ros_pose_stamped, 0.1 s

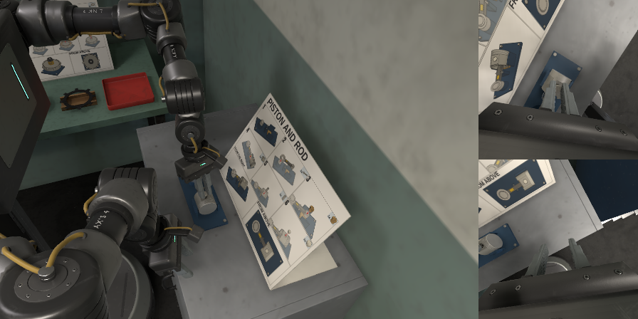R 488 -262 135, 37 0 -93, -1 -100 0, 41. L 534 -35 86, 13 -23 -96, -84 -54 1, 12. Camera 537 -639 898, 9 66 -75, 99 -9 4
right_pose: {position: {x: 0.4884, y: -0.2618, z: 0.1346}, orientation: {x: 0.982, y: -0.004, z: 0.189, w: 0.001}}
right_gripper: {position: 0.0409}
left_pose: {position: {x: 0.5337, y: -0.0348, z: 0.0861}, orientation: {x: 0.870, y: -0.474, z: 0.115, w: 0.069}}
left_gripper: {position: 0.0116}

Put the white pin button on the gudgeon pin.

right_pose: {position: {x: 0.4882, y: -0.2623, z: 0.1345}, orientation: {x: 0.982, y: -0.004, z: 0.189, w: 0.001}}
left_pose: {position: {x: 0.5337, y: -0.0344, z: 0.0845}, orientation: {x: 0.870, y: -0.474, z: 0.115, w: 0.069}}
left_gripper: {position: 0.0000}
